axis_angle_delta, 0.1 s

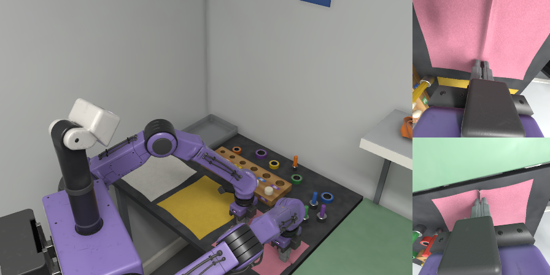R 623 -68 14, 0 -1 -100, -95 -30 0, 2. L 567 106 22, 0 0 -100, -95 -31 0, 7. Base. Camera -20 -801 1159, 36 74 -57, 89 -45 -2

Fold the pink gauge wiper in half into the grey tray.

right position: 0.1 0.0 -0.1; rotation: -0.01 -0.94 0.33 0.1; gripper: 0.0
left position: 0.0 0.0 0.0; gripper: 4.7
base: 0.0 0.0 0.0
